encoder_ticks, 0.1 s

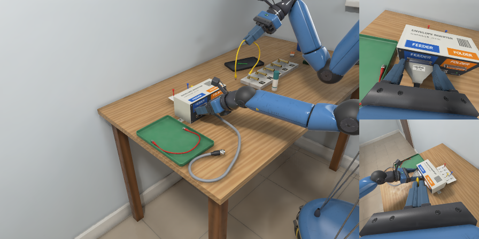R joints 35 17 132 50 -109 151, 515 -325 297, 71 38 -59, 47 -88 0, 4. L joints -32 32 58 15 -34 163, 677 -200 70, 63 -57 -53, -67 -75 1, 68. Torso joints 627. Base. Camera 638 794 681, 12 -82 -56, -99 -11 -6
2448,2245,3548,2612,812,3767,4,1680,2412,2712,2218,1665,3899,68,627,0,0,2048

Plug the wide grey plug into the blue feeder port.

2448,2246,3542,2611,814,3765,0,1679,2435,2673,2223,1681,3893,58,627,0,0,2048
